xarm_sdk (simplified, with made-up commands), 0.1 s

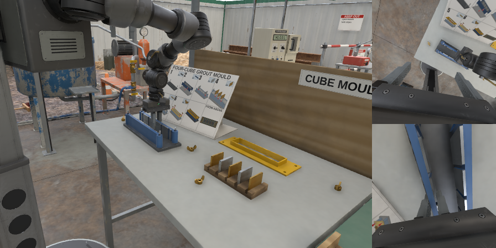R 460 -113 862, 0 0 -100, -96 28 0, 15. L 452 82 1233, 0 0 -100, 0 -100 0, 110. Base. Camera -309 -849 1277, 75 56 -36, 61 -79 4
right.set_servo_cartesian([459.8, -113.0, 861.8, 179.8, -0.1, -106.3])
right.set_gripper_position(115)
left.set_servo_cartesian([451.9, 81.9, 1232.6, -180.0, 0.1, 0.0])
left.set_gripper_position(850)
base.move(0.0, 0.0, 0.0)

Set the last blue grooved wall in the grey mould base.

right.set_servo_cartesian([457.8, -112.5, 863.6, 179.9, 0.1, -106.4])
right.set_gripper_position(3)
left.set_servo_cartesian([450.0, 82.2, 1233.5, -180.0, 0.0, 0.0])
base.move(-0.1, 0.0, 0.0)
